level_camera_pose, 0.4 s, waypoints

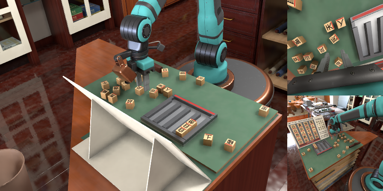R -64 640 967, 1 100 -1, 59 -1 -81, 36. Camera 1430, -6 58 81, 100 9 0
R484660492501600499559499419036

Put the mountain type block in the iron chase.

R466662513500600500554500416036
